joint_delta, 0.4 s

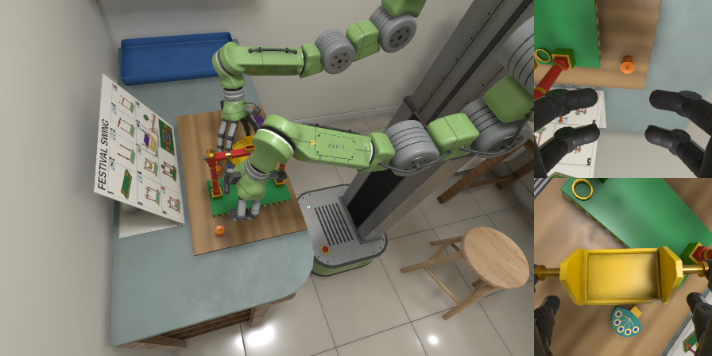R joints 1 -2 60 39 63 -119 0, 541 -109 129, -1 38 -92, 75 62 25, 126, tips 18 -81 142, 18 80 143, -18 73 146, -18 -74 146. L joints -7 -8 66 49 33 -106 -48, 606 132 188, 34 -4 -94, -2 100 -5, 42, tips 18 29 131, 18 -29 131, -18 -29 131, -18 29 131. Torso joints 807. Base. Camera 658 455 813, -21 -51 -84, -96 26 8

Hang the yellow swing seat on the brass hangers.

R514484525432601575715500t500506503i500492503m500497501r500503501 L500500500500500500500501t500500500i500500500m500500500r500500500 B500500500
